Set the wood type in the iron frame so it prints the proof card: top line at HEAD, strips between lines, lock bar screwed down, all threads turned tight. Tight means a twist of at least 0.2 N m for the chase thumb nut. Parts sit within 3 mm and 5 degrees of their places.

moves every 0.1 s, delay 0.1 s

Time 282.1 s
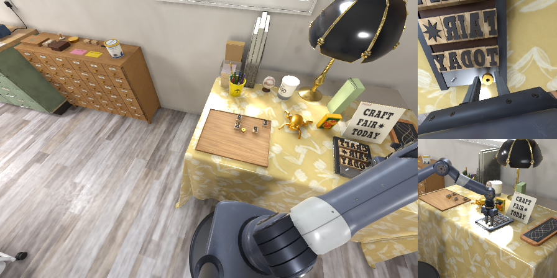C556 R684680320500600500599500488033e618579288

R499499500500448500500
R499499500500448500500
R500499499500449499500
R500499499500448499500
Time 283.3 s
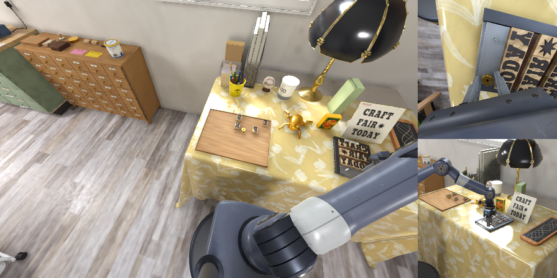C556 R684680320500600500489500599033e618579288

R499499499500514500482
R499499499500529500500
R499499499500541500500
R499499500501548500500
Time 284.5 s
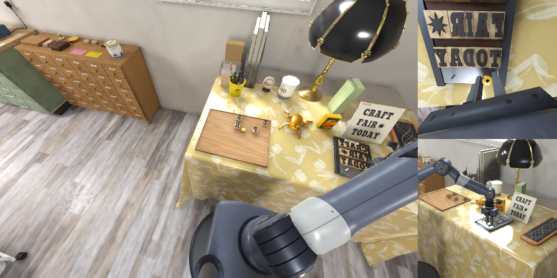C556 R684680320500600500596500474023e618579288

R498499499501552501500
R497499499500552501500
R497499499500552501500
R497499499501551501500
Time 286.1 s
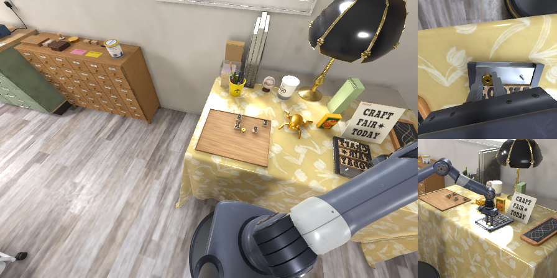C556 R684680320500600499403500526023e618579288

R498499501501544500500
R498499501501533500510
R499499501501519500500
hold
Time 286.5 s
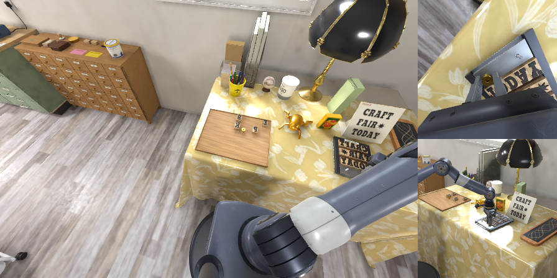C556 R684680320500600500428500569030e618579288

R499499500500501500500
R499499500500498500500
R499499500500486500500
R499499499500472500500
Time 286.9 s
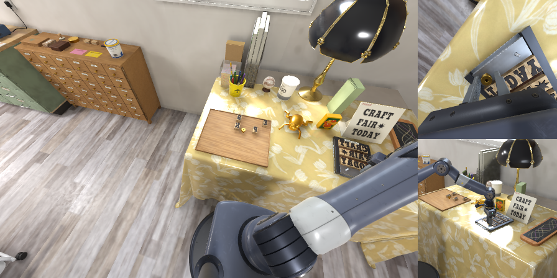C556 R684680320500600500426500568033e618579288

R500499499500460500500
R500499500500452500500
R499499500500450500500
R499499500500449499500
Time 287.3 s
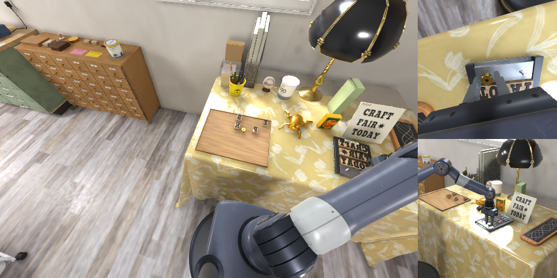C556 R684680320500600500401500512033e618580288

R499499499500448499500
R499499499500448500500
R499499499500448500500
R499499500500448500500
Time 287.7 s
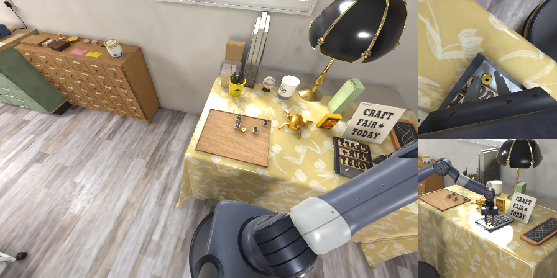C556 R684680320500600500422500438033e618579288

R499498500499449500500
R500499499499450500500
R500499499500448500500
R499499500500448500500
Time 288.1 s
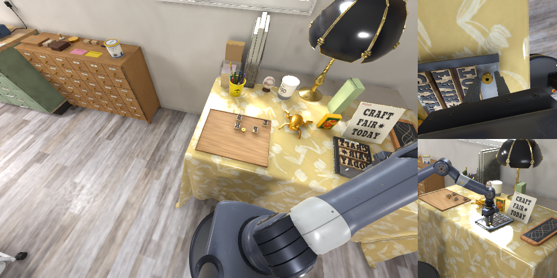C556 R684680320500600500488500401033e618579288

R499498500500449499500
R499499500500449499500
R499499499500449500500
R499499499500448500500
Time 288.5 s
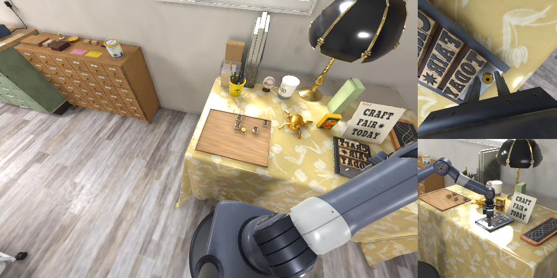C556 R684680320500600500562500421033e618579288

R500499499500449500500
R499499500499448500500
R499499500499449499500
R499499500500449499500
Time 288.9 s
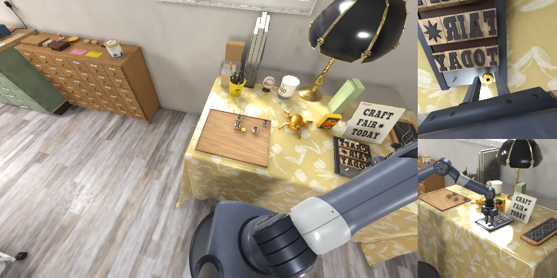C556 R684680320500600500599500488033e618579288

R499499499500448500500
R499499499500449500500
R500499500500449500500
R500499500500449500500
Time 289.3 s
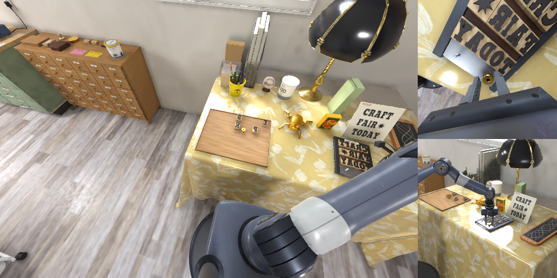C556 R684680320500600500572500569033e618579288

R499499500500449499500
R499498499500451499500
R499498499500457500500
R499499499500465500500
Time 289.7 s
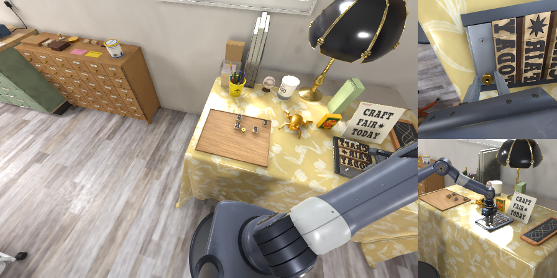C556 R684680320500600500514500599033e618579288

R500500500500481499500
hold
R499499500
hold
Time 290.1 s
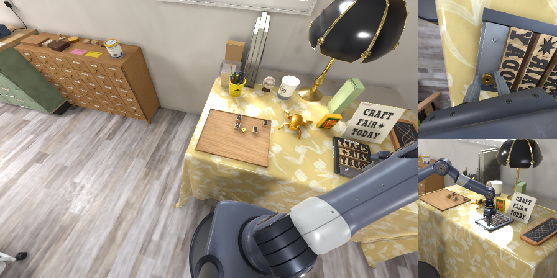C556 R684680320500600500490500599033e618579288

R499499499500503500481
R499499499500514500500
R499499499500527500500
R499499500500540501500
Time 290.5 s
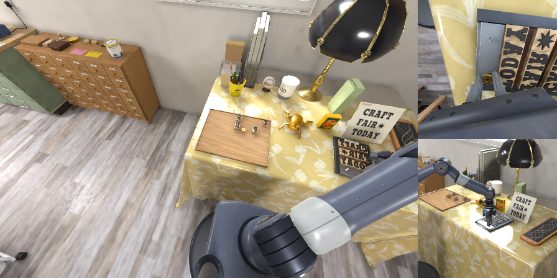C556 R684680320500600500512500599024e618579288

R499499500501547501500
R499499500501551500500
R499499500500551500500
R499499499500552500500
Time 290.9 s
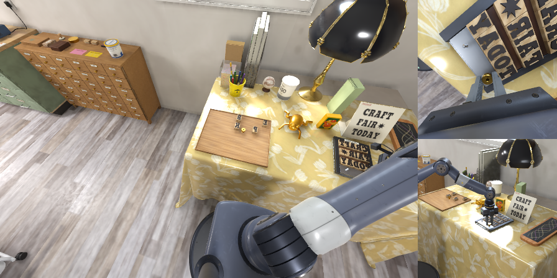C556 R684680320500600500569500572024e618579288

R499499499500552500500
R498499499500551500500
R498499499501551500500
R498499499501552500500
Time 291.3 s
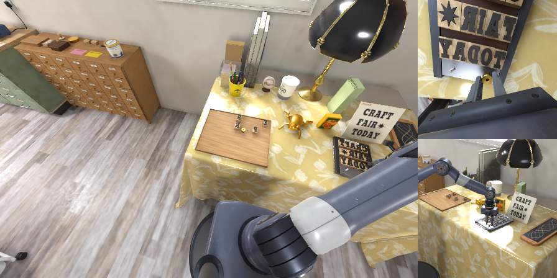C556 R684680320500600500600500492024e618579288

R498499499500551501500
R498499499500551501500
R498500499500551501500
R498500499501551501500
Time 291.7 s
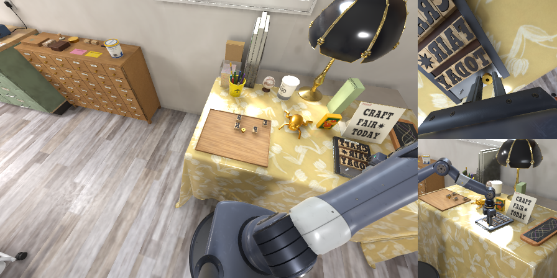C556 R684680320500600500564499424024e618579288

R497500499501551500500
R497500500501551501500
R497500500501551501500
R497500500501551501500
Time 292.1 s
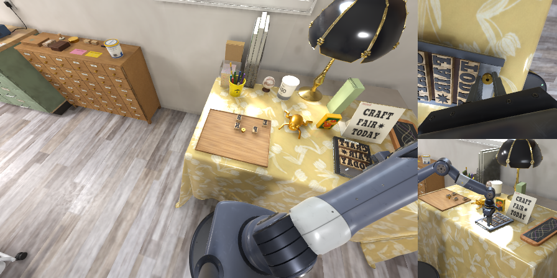C556 R684680320500600500502500400023e618579288

R497500500501551501500
R497500500501551501500
R497500500501551501500
R498500500501552500500
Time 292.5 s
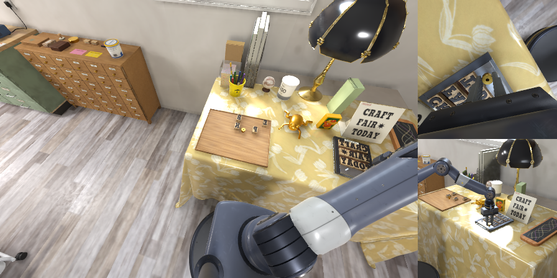C556 R684680320500600500424500435023e618579288

R498500500500552500500
R498500500500552500500
R498500501501552500500
R498500501501552500500
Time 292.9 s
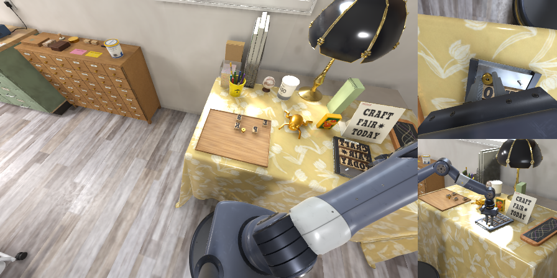C556 R684680320500600500400500508023e618579288

R498500501501549501500
R498500501501544501500
R498500500501534500510
R498500500500520500509
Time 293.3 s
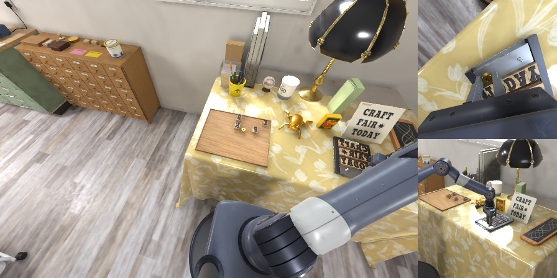C556 R684680320500600500425500567026e618579288

hold
hold
R500499500501497500500
R500499500500486500500
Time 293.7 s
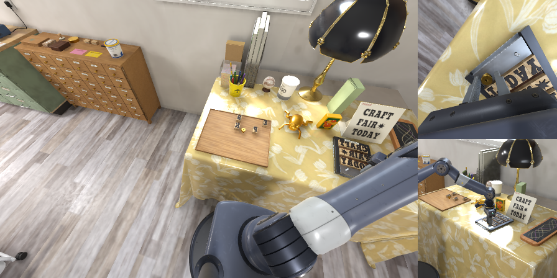C556 R684680320500600500428500570032e618579288

R499499499500473500500
R499499500500460500500
R500498500500453499500
R499499500500450499500
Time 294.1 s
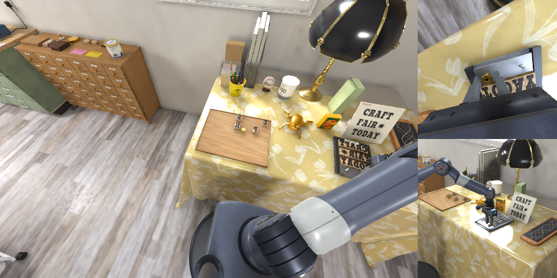C556 R684680320500600500405500531032e618579288

R499499499500448500500
R499499499500448500500
R499499499500448500500
R499499500499449500500
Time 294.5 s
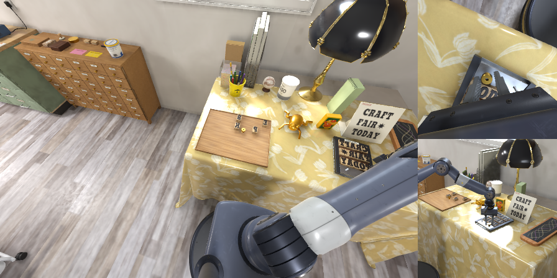C556 R684680320500600500416500446032e618579288

R499500500499449500500
R499499500500449500500
R500499499500449500500
R500499499500449499500
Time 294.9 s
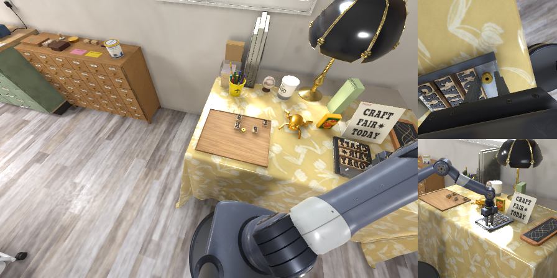C556 R684680320500600500469500405032e618579288

R499499500500449499500
R499499500500449500500
R499499500500449500500
R499499499500450500500
